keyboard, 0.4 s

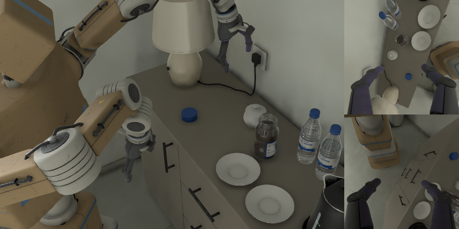R -137 827 786, -9 95 29, 52 -20 83, 93, tips 0 -56 147, 0 53 148. L 155 701 1079, 24 97 8, -69 23 -69, 86, tips 0 54 147, 0 -49 147. Camera 1103, -4 65 76, 100 6 0

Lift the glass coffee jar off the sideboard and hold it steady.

R> d6 f9 w11 i8 e6 j4 z13 thumb 0 -12 0 index 0 17 -2 L> d49 f33 s16 i4 e14 l6 z3 thumb 0 2 -1 index 0 -5 -1
